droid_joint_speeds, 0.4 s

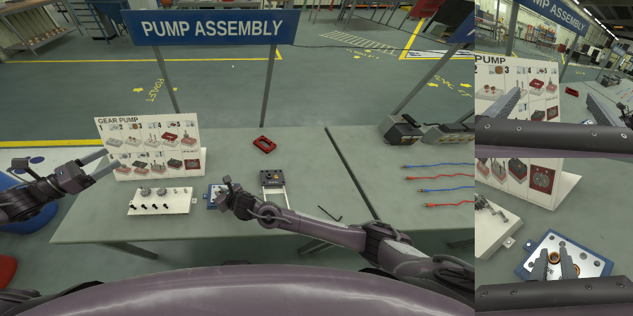R joints 24 32 -73 109 2 -47 -134, 442 62 49, 60 46 -66, 61 -79 0, 18. L joints -23 38 47 104 -65 31 -131, 457 393 281, 75 -66 -7, -63 -74 24, 110. Torso joints 849. Base. Camera 129 -1 674, 62 -3 -78, -4 -100 0

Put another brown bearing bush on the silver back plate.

[0.00, 0.00, 0.00, 0.00, 0.00, 0.00, 0.00, 0.70, 0.00, 0.00, 0.00, 0.00, 0.00, 0.00, 0.00, 0.00, 0.000, 0.000, 0.000, 0.000]
